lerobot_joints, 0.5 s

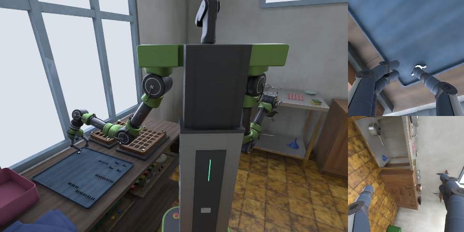R joints 48 2 131 0 -100 0, 432 -608 225, 65 -71 -28, 19 -21 96, 126, tips 0 -75 146, 12 74 147, -12 74 147. L joints 70 28 82 -22 -87 -137, 250 765 51, 7 -13 -99, -43 89 -15, 26, tips 0 23 146, 12 -21 147, -12 -20 147. Torso joints 538. Base. Camera -767 154 721, 92 -1 -40, -1 -100 -1
{"right_j1.pos": 48.0, "right_j2.pos": 2.4, "right_j3.pos": 131.1, "right_j4.pos": 0.2, "right_j5.pos": -99.5, "right_j6.pos": 0.0, "right_grip.pos": 100, "right_thumb_x.pos": 0.0, "right_thumb_y.pos": -74.9, "right_thumb_z.pos": 145.6, "right_index_x.pos": 11.5, "right_index_y.pos": 73.7, "right_index_z.pos": 146.7, "right_middle_x.pos": -11.5, "right_middle_y.pos": 73.7, "right_middle_z.pos": 146.7, "left_j1.pos": 70.1, "left_j2.pos": 27.6, "left_j3.pos": 81.8, "left_j4.pos": -22.0, "left_j5.pos": -86.6, "left_j6.pos": -137.2, "left_grip.pos": 21, "left_thumb_x.pos": 0.0, "left_thumb_y.pos": 22.6, "left_thumb_z.pos": 146.1, "left_index_x.pos": 11.5, "left_index_y.pos": -21.1, "left_index_z.pos": 146.6, "left_middle_x.pos": -11.5, "left_middle_y.pos": -20.1, "left_middle_z.pos": 146.9, "t1.pos": 537.5, "forward.pos": 0.0, "left.pos": 0.0, "turn_left.pos": 0.0}

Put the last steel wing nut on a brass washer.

{"right_j1.pos": 48.0, "right_j2.pos": 2.4, "right_j3.pos": 131.0, "right_j4.pos": 0.2, "right_j5.pos": -99.5, "right_j6.pos": 0.0, "right_grip.pos": 100, "right_thumb_x.pos": 0.0, "right_thumb_y.pos": -74.8, "right_thumb_z.pos": 145.6, "right_index_x.pos": 11.5, "right_index_y.pos": 73.6, "right_index_z.pos": 146.8, "right_middle_x.pos": -11.5, "right_middle_y.pos": 73.6, "right_middle_z.pos": 146.8, "left_j1.pos": 71.1, "left_j2.pos": 24.4, "left_j3.pos": 86.1, "left_j4.pos": -17.2, "left_j5.pos": -75.5, "left_j6.pos": -153.3, "left_grip.pos": 12, "left_thumb_x.pos": 0.0, "left_thumb_y.pos": 17.3, "left_thumb_z.pos": 144.7, "left_index_x.pos": 11.5, "left_index_y.pos": -16.7, "left_index_z.pos": 145.8, "left_middle_x.pos": -11.5, "left_middle_y.pos": -16.3, "left_middle_z.pos": 146.4, "t1.pos": 537.6, "forward.pos": 0.0, "left.pos": 0.1, "turn_left.pos": 0.0}
